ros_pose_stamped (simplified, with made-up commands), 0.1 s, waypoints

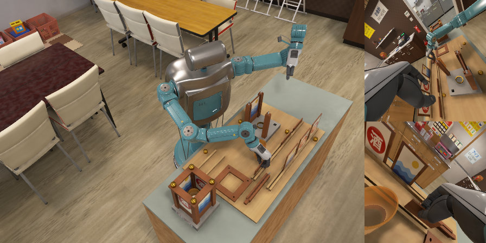R 663 43 890, 0 0 -100, 93 38 0, 0, tips 15 39 124, 21 53 126, 4 54 125. L 400 361 1153, -1 0 -100, -77 64 1, 20, tips 15 -22 124, 15 -72 126, 6 -43 74. Base. Camera 1279 -565 2101, -65 22 -73, 42 90 -10
right_pose: {position: {x: 0.6635, y: 0.0432, z: 0.8900}, orientation: {x: -0.558, y: -0.830, z: 0.000, w: 0.001}}
right_gripper: {position: 0.0002}
right_thumb: {thumb_x: 0.0147, thumb_y: 0.0385, thumb_z: 0.1243}
right_index: {index_x: 0.0211, index_y: 0.0531, index_z: 0.1260}
right_middle: {middle_x: 0.0042, middle_y: 0.0544, middle_z: 0.1254}
left_pose: {position: {x: 0.4004, y: 0.3608, z: 1.1533}, orientation: {x: 0.424, y: -0.906, z: -0.002, w: 0.003}}
left_gripper: {position: 0.0202}
left_thumb: {thumb_x: 0.0150, thumb_y: -0.0223, thumb_z: 0.1243}
left_index: {index_x: 0.0151, index_y: -0.0716, index_z: 0.1256}
left_middle: {middle_x: 0.0065, middle_y: -0.0434, middle_z: 0.0743}
base: {forward: 0.0000, left: 0.0000, turn_left: 0.000}

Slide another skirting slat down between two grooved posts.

right_pose: {position: {x: 0.6580, y: 0.0458, z: 0.9520}, orientation: {x: -0.447, y: -0.895, z: -0.006, w: 0.000}}
right_gripper: {position: 0.0000}
right_thumb: {thumb_x: 0.0165, thumb_y: 0.0517, thumb_z: 0.1195}
right_index: {index_x: 0.0201, index_y: 0.0423, index_z: 0.1218}
right_middle: {middle_x: 0.0044, middle_y: 0.0505, middle_z: 0.1237}
left_pose: {position: {x: 0.4015, y: 0.3607, z: 1.1540}, orientation: {x: 0.424, y: -0.906, z: -0.001, w: 0.002}}
left_gripper: {position: 0.0205}
left_thumb: {thumb_x: 0.0144, thumb_y: -0.0215, thumb_z: 0.1243}
left_index: {index_x: 0.0150, index_y: -0.0716, index_z: 0.1255}
left_middle: {middle_x: 0.0065, middle_y: -0.0436, middle_z: 0.0741}
base: {forward: 0.0001, left: -0.0001, turn_left: 0.000}
